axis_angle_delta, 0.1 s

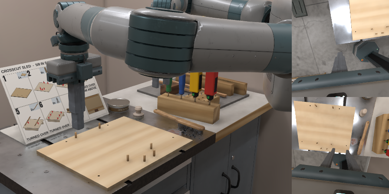R 464 -175 236, 1 1 -100, -57 -82 -1, 46. L 614 285 257, 0 0 -100, -53 -85 0, 0. Base. Camera 314 1114 624, 15 -93 -32, -99 -16 1

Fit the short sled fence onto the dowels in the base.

right position: -1.4 -7.7 2.2; rotation: -0.58 0.81 -0.05 0.6
left position: 0.0 -0.1 0.0; rotation: 0.99 -0.14 -0.02 0.1
base: 0.0 0.0 0.0
